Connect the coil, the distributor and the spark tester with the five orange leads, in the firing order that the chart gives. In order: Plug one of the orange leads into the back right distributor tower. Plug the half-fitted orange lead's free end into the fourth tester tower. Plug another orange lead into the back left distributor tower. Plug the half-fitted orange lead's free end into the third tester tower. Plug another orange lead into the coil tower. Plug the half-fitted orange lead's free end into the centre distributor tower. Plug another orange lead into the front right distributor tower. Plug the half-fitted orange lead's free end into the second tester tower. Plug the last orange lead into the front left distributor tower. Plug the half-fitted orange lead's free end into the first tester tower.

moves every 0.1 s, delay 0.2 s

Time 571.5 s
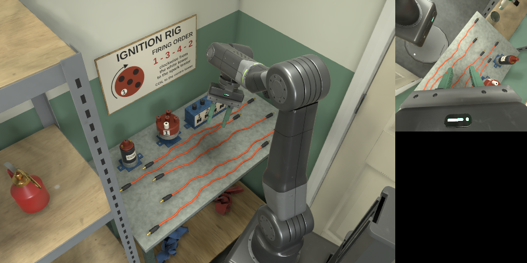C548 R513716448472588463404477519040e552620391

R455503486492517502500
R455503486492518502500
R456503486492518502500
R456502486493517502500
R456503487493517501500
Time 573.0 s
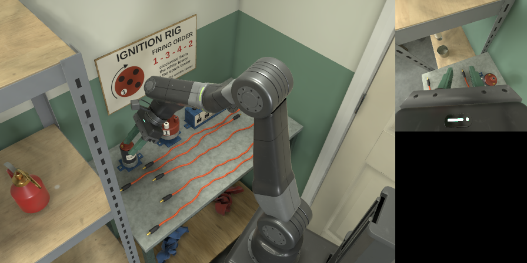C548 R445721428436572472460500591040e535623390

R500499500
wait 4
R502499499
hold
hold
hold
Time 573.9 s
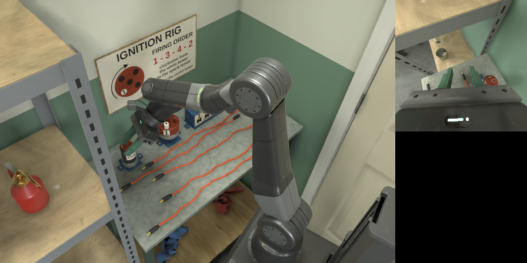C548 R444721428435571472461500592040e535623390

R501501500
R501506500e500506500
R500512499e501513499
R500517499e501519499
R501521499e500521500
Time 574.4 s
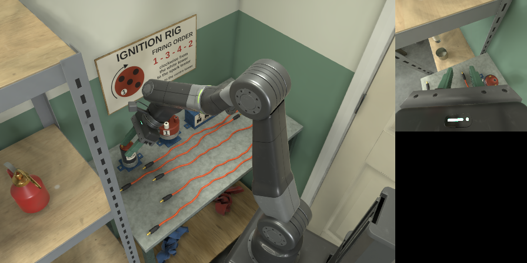C548 R444724428435571472461500592040e535626390

R501526500e498522502
R501524500e498521502
R501520499e500520500
R501518499e501520499
R500519499e500521500
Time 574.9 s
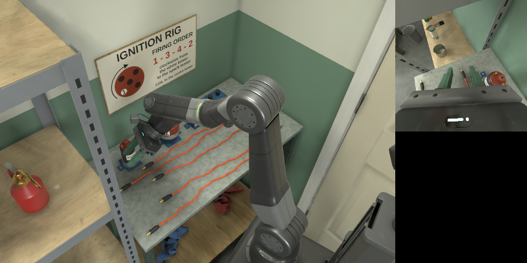C548 R444737428435571472461500592040e534638391

R500520500e500520500
R501520500e500520500
R501519499e501520500
R501518499e501520499
R501519499e501520500
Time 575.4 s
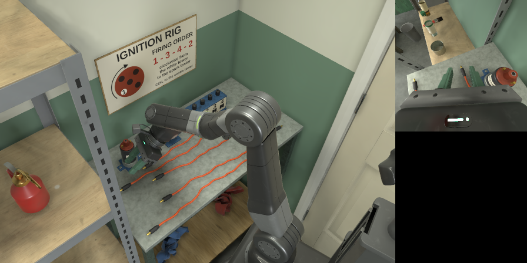C548 R444749428435571472461500592040e534649391

R501520500e500520500
R500520500e500520500
R500519500e500520499
R501515499e502519498
R501510499e503515497
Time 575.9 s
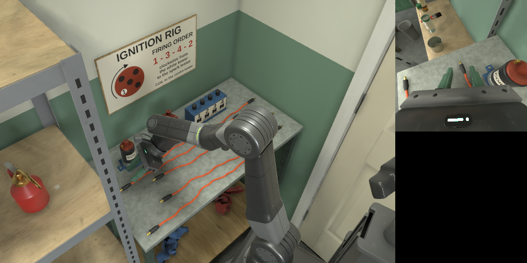C548 R444760428435571472461500592040e534660391

Re502508498
hold
hold
hold
hold
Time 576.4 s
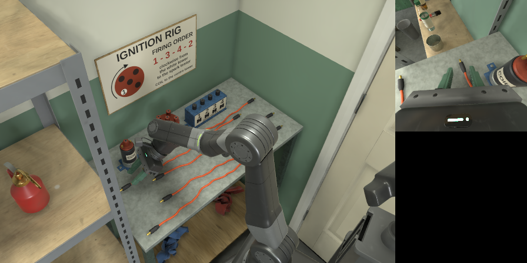C548 R444762428435571472461500592040e535664390

R494505498500500500494
R488511496500499500500
R486514495500498500500
R487514495
R491513496
R495513498
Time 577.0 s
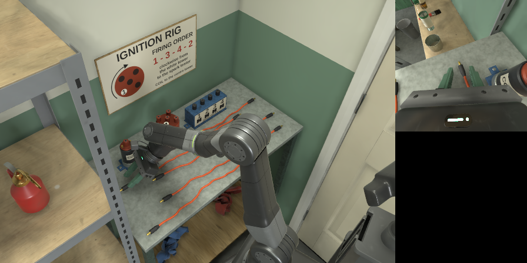C548 R440767426436571471459500591034e531666392

R498512499
R499511499
R500506498
hold
R500502499500499500466
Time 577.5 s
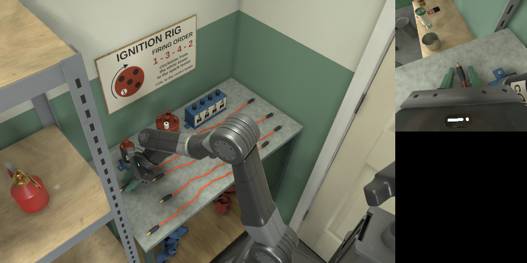C548 R436774425436571471459500591034e525669395

hold
hold
hold
R500502499
hold
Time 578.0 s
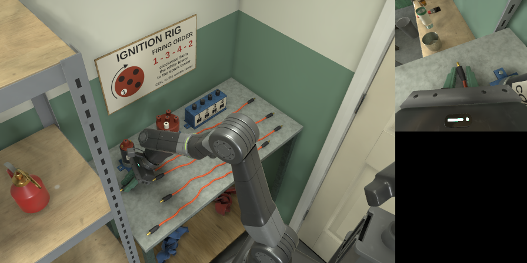C548 R436774425436571470458500591014e525669395

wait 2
R501494499502499499500
R501485499504497498500
R503474499508495496500
R506469500511493495500
R508467501512491495500
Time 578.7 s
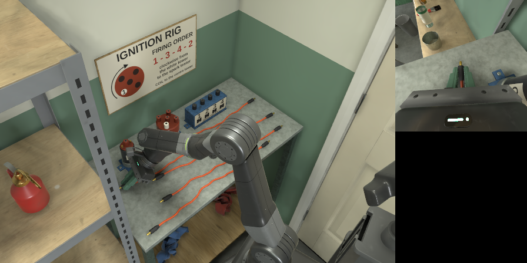C548 R437770425438573472455497589014e528667391

R508467502513490494500
R508468503514490493500
R508468503515490494500
R510470505514489494500
R511473508514489493500
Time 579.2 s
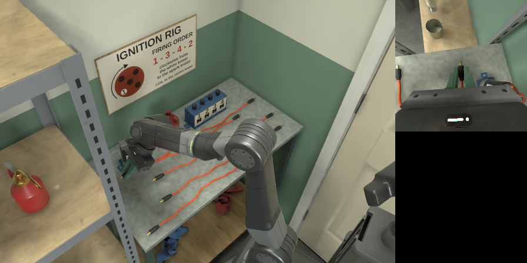C548 R441752427451586482439482577014e536663383

R512477512514490494500
R513481514514490494500
R514484518514490494500
R515487522514490493500
R517490525514490493500
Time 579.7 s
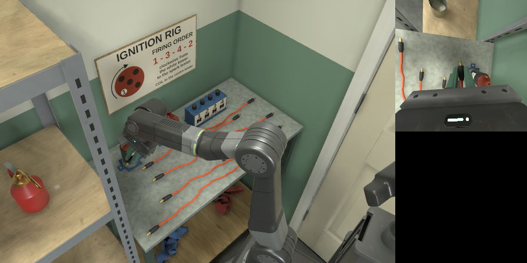C548 R447739433464593497423472557014e540661380

R518492527515490494500
R519495529515490494500
R519497531514490493500
R519497532514490493500
R519497532515490494500
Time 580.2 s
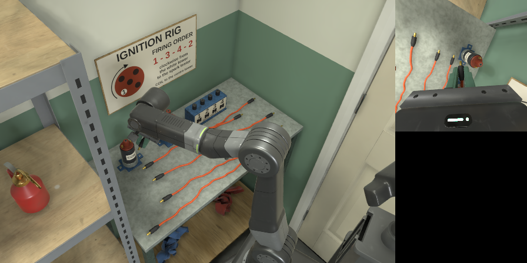C548 R456734448475595517410470532014e542661380

R520497532515490494500
R519497532514490494500
R519496532514490494500
R518496531515490494500
R518496531515490494500
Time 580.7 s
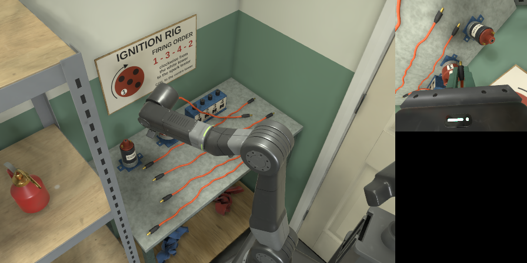C548 R467733466481591538403477506014e544661382

R518497532514490493500
R515498532514490494500
R510501530513491495500
R504505528512492495500
R498508526510493496500
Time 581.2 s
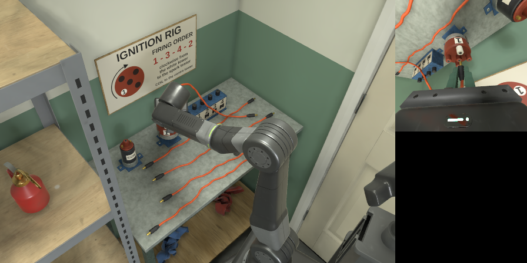C548 R476732484482580557402490482014e545661384

R496509520508495497500
R497507514506496498500
R498503506
R500500501
hold
